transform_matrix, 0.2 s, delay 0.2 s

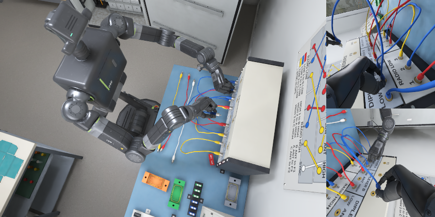R 565 -55 321, 76 -2 -64, 2 100 0, 2, tips 14 35 124, 16 59 125, 6 44 64, -10 42 57, -21 41 52. L 632 144 185, 90 1 -44, -1 100 0, 1, tips 14 -35 123, 16 -58 125, 6 -45 62, -10 -43 56, -22 -42 51. Base. Camera 529 -346 1150, -21 29 -93, 95 29 -12
right matrix: -0.644 0.019 0.764 0.565 0.010 1.000 -0.017 -0.055 -0.765 -0.003 -0.644 0.321; gripper: 0.002; thumb: 0.014 0.035 0.124; index: 0.016 0.059 0.125; middle: 0.006 0.044 0.064; ring: -0.010 0.042 0.057; little: -0.021 0.041 0.052
left matrix: -0.441 -0.007 0.898 0.632 -0.005 1.000 0.006 0.144 -0.898 -0.002 -0.441 0.185; gripper: 0.001; thumb: 0.014 -0.035 0.123; index: 0.016 -0.058 0.125; middle: 0.006 -0.045 0.062; ring: -0.010 -0.043 0.056; little: -0.022 -0.042 0.051
base: 0.000 0.000 0.000

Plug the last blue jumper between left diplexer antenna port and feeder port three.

right matrix: -0.646 0.019 0.763 0.601 0.010 1.000 -0.017 -0.055 -0.763 -0.004 -0.646 0.291; gripper: 0.000; thumb: 0.014 0.042 0.122; index: 0.017 0.052 0.123
left matrix: -0.456 -0.010 0.890 0.628 -0.008 1.000 0.008 0.145 -0.890 -0.004 -0.456 0.189; gripper: 0.005; thumb: 0.014 -0.032 0.124; index: 0.015 -0.061 0.125; middle: 0.006 -0.045 0.063; ring: -0.010 -0.043 0.057; little: -0.021 -0.042 0.051
